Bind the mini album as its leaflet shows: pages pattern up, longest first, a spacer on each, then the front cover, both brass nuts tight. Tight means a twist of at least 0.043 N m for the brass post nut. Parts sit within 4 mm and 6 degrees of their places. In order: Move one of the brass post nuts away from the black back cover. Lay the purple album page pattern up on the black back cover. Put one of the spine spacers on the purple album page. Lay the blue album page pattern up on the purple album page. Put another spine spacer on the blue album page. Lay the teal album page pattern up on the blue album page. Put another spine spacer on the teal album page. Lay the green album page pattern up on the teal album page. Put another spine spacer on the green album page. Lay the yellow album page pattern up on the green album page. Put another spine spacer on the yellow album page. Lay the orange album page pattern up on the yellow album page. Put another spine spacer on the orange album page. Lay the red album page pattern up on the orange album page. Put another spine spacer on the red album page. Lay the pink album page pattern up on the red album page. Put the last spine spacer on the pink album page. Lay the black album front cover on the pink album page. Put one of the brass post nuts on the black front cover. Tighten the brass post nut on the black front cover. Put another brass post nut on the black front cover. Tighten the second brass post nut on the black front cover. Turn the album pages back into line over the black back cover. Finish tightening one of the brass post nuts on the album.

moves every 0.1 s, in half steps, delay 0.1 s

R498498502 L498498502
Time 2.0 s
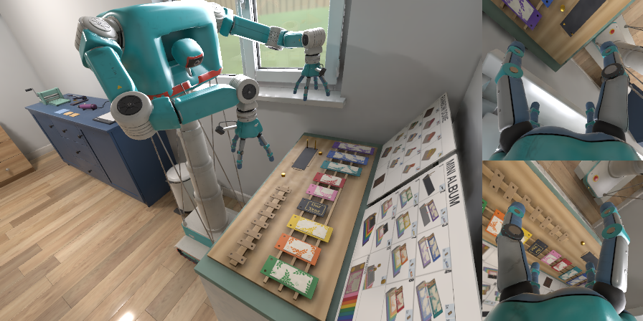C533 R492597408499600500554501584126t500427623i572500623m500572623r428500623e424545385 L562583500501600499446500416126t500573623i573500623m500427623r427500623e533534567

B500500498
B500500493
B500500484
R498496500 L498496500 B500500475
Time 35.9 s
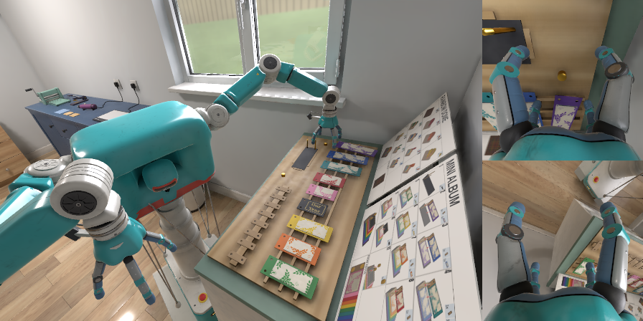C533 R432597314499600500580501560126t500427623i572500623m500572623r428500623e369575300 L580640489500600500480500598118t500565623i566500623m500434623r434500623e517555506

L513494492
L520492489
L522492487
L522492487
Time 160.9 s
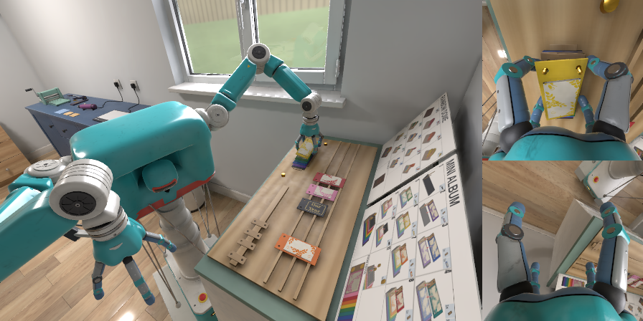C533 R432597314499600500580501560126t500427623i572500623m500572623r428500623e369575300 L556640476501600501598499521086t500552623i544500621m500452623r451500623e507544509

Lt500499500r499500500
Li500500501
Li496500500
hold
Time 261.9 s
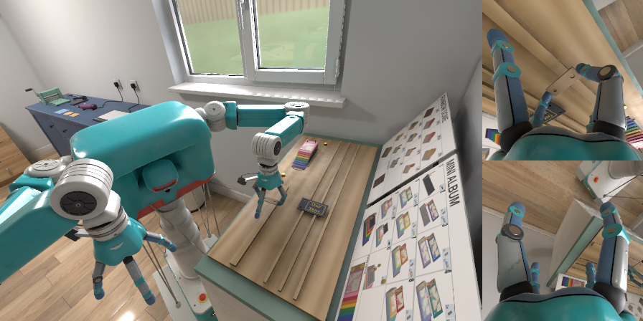C533 R432597314499600501580501560126t500427623i572500623m500572623r428500623e369575300 L505634395500600499416500554055t500535623i590500614m500467623r409500613e537589457

L557488592
L555488589
L557490592
L557490592
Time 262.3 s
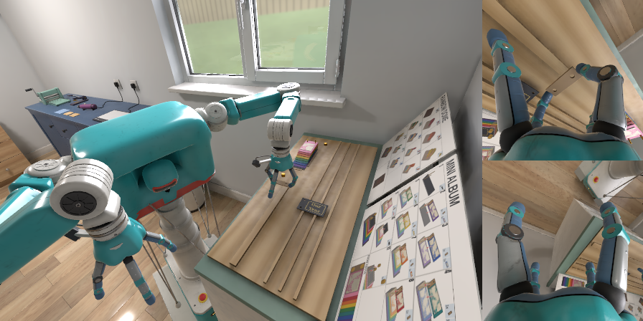C533 R432597314499600501580501560126t500427623i572500623m500572623r428500623e369575300 L517633414500600499416500554055t500535623i590500614m500467623r409500613e534579482

L557488592
L557488590
L557488592
L557488592
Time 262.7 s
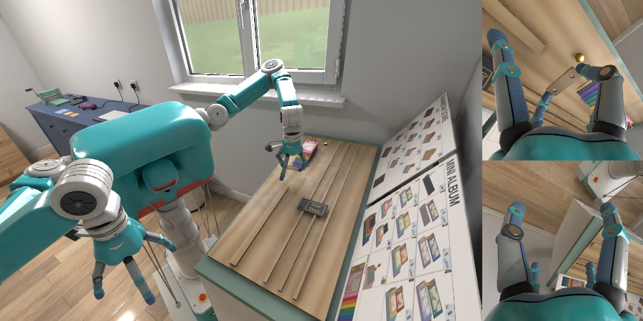C533 R432597314499600500580501560126t500427623i572500623m500572623r428500623e369575300 L529631434500600500416500555055t500535623i590500614m500467623r409500613e522559501

L557488592e439436527
L557492592
L556494594
L555496591
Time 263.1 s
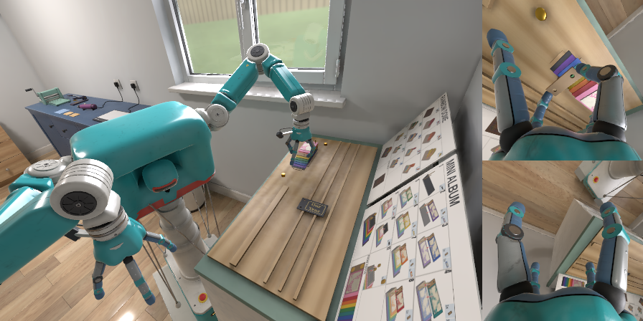C533 R432597314499600500580501560126t500427623i572500623m500572623r428500623e369575300 L542630453499600500416500554055t500535623i590500614m500467623r409500613e509544508

L555496591
L557498592
L553500589
L547500578
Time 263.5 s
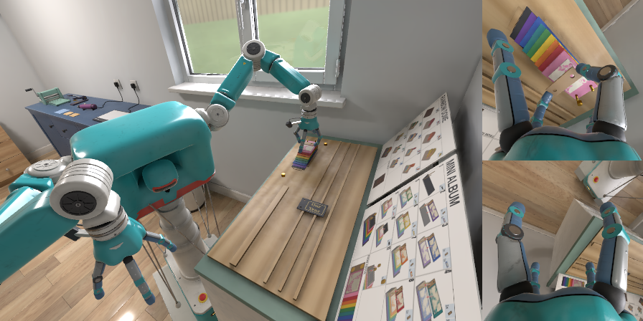C533 R432597314499600500580501560126t500427623i572500623m500572623r428500623e369575300 L554629473499600500416500554055t500535623i590500614m500467623r409500613e503540510

L541498565
L528498545
L516498529
L506498513500498498500
